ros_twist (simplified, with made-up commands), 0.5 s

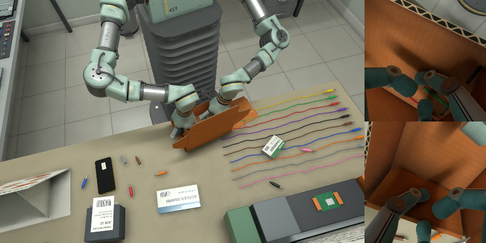R 482 -178 50, 1 -11 -99, 100 1 1, 12, tips 0 -1 147, 16 9 108, -19 9 110. L 475 -38 11, 2 -31 -95, -83 53 -19, 15, tips 0 -8 141, 17 -10 108, -17 -10 108. Base. Camera 926 -298 944, -47 13 -87, 38 92 -7

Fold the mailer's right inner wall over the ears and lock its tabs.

right_twist: {linear: {x: 0.000, y: -0.009, z: -0.003}, angular: {x: -0.44, y: -0.01, z: -0.01}}
right_gripper: {position: 0.009}
right_thumb: {thumb_x: 0.000, thumb_y: 0.000, thumb_z: 0.000}
right_index: {index_x: 0.000, index_y: 0.000, index_z: 0.000}
right_middle: {middle_x: 0.005, middle_y: 0.000, middle_z: -0.003}
left_twist: {linear: {x: 0.000, y: 0.001, z: 0.000}, angular: {x: 0.00, y: 0.00, z: 0.00}}
left_gripper: {position: 0.021}
left_thumb: {thumb_x: 0.000, thumb_y: 0.013, thumb_z: 0.005}
left_index: {index_x: 0.000, index_y: 0.000, index_z: 0.000}
left_middle: {middle_x: 0.000, middle_y: 0.000, middle_z: 0.000}
cmd_vel: {linear: {x: 0.000, y: 0.000}, angular: {z: 0.000}}
